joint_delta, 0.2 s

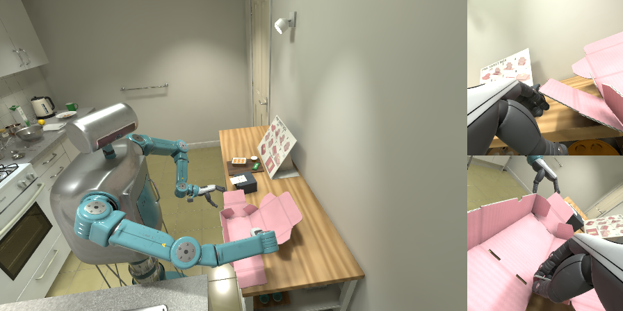R joints 68 20 -57 38 100 -77 -88, 576 -163 48, 2 10 -99, -5 99 10, 0, tips 15 38 124, 21 52 125, 4 54 126. L joints 55 45 -105 123 -28 -89 133, 442 164 45, 58 -21 -79, -78 -42 -46, 60, tips 15 -10 125, 22 -84 125, 4 -84 125. Torso joints 361. Base. Camera 454 -798 911, 7 85 -52, 99 -12 -6

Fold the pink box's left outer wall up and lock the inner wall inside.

R500501500502500500502499t504535482i498480489m501488494 L500500500500500500500501t500500500i500500500m500500500 B500500500
